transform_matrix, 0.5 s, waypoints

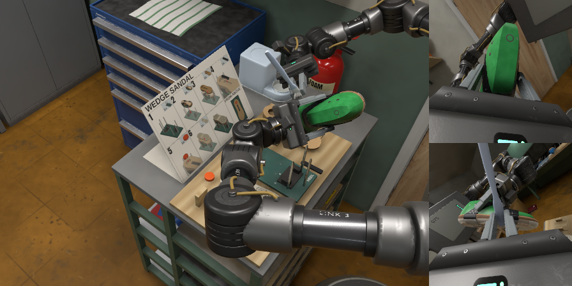R 502 -90 386, -42 91 6, 73 38 -57, 17. L 406 -31 403, -60 -80 7, -58 37 -72, 72. Base. Camera 251 726 1096, 36 -56 -74, -85 -53 0
right matrix: 0.537 0.731 -0.421 0.502 0.199 0.376 0.905 -0.090 0.820 -0.570 0.056 0.386; gripper: 0.017
left matrix: -0.551 -0.579 -0.601 0.406 0.476 0.373 -0.796 -0.031 0.685 -0.725 0.070 0.403; gripper: 0.072
base: 0.000 0.000 0.000

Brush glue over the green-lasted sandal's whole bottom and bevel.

right matrix: 0.539 0.661 -0.522 0.535 0.021 0.609 0.793 -0.076 0.842 -0.438 0.315 0.351; gripper: 0.000
left matrix: -0.551 -0.578 -0.602 0.407 0.480 0.371 -0.795 -0.031 0.683 -0.727 0.073 0.404; gripper: 0.063
base: 0.000 0.000 -0.001
